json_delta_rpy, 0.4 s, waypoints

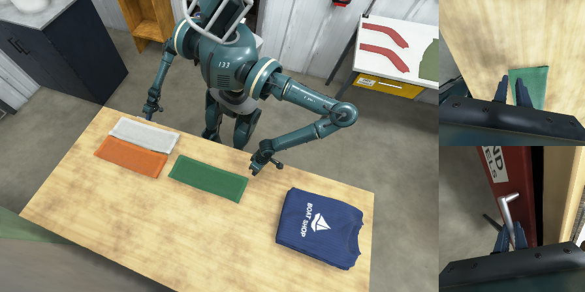R 356 -423 727, 60 4 -80, 76 27 59, 12. L 258 378 921, 17 0 -99, 99 0 17, 17. Base. Camera 652 517 1936, -34 -32 -88, -65 76 -3

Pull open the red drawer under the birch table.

{"right": {"position": {"x": -118.6, "y": -41.8, "z": 0.1}, "rotation": {"roll": 0.0, "pitch": 0.3, "yaw": -0.2}, "grip": 0.00}, "left": {"position": {"x": -0.3, "y": -0.2, "z": 0.2}}, "base": {"forward": 0.0, "left": -0.1, "turn_left": 0.0}}
